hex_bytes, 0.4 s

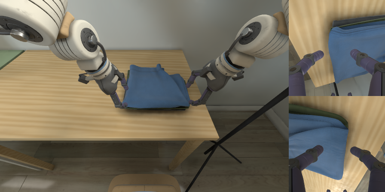R 169 320 293, -26 93 25, 1 26 -97, 51, tips 0 -34 146, 0 34 147. L -70 321 282, 26 93 25, -1 -26 97, 50, tips 0 34 146, 0 -33 147. Base. Head 0 49. Camera 1237, 0 75 66, 100 0 0

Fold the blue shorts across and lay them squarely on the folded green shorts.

8A27516F479D80481B99B8008008008008008008E58866D78617FD7E89A9800800800800800800800800800800800
